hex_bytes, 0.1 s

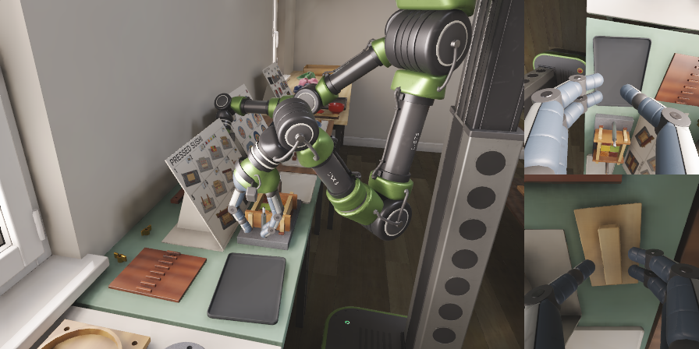R -149 585 1394, 1 100 0, 14 0 99, 38, tips 0 -28 145, 12 27 146, -12 27 146. L -10 418 665, 0 100 0, -98 0 19, 20, tips 0 19 145, 12 -18 146, -12 -18 147. Base. Camera 1428, 0 41 91, 100 0 0

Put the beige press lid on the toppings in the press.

8027FA838800800800B31800800800800800800800800800800800800800800800D7E800800800800800800800800800800800800
